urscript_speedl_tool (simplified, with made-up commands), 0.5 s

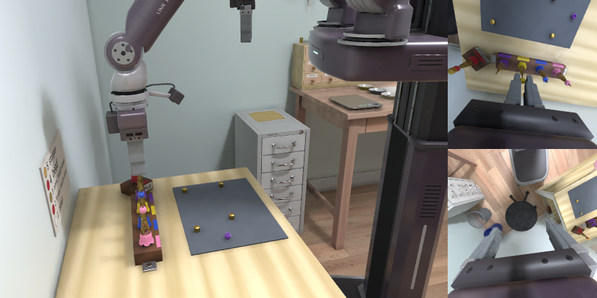R 63 100 1117, 0 100 0, -9 0 -100, 94. L -174 303 667, 1 100 0, 25 0 -97, 12. Base. Camera 431, -1 37 93, 100 2 0

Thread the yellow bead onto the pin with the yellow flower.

right: speedl(in_tool([0.000, 0.000, 0.000, 0.00, 0.00, 0.00]), a=5)
right: rq_move(0)
left: speedl(in_tool([-0.002, 0.000, 0.028, 0.00, 0.00, 0.00]), a=5)
left: rq_move(228)
set_base([0.000, 0.000, 0.000])
